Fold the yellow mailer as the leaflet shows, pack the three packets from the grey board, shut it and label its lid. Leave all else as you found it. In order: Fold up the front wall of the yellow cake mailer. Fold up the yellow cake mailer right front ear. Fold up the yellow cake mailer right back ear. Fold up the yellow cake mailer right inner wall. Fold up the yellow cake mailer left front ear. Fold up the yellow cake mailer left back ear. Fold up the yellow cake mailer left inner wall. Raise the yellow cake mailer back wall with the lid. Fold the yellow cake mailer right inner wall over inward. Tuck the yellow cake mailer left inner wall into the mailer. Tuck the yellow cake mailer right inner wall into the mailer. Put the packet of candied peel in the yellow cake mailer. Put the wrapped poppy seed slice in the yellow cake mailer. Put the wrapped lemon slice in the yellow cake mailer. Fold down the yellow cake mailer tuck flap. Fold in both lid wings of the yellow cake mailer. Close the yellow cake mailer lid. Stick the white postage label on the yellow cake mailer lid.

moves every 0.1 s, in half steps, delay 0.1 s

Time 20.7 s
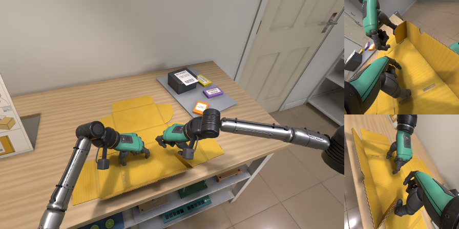C546 R504639340500600500411500546029t515516607i516577607m506544574r490540566l479539559e608587309 L470651337499600501407499463046t515494625i515411625m506456573r490460565l478460559e440611249

hold
hold
R506474504
R515448509501498502500
R523452529509486507500
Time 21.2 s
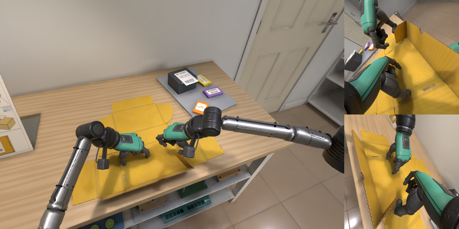C546 R505635340500600500411500546029t516516607i516577607m506544574r490540566l479539559e608586309 L470651337499600501407499463046t515494625i515411625m506456573r490460565l478460559e440611249

R528474551517472510500t501500500
R530490572523462512500
R532500580525458513500t500501500
R531508583528458514500
R529514583530458513500t499500500
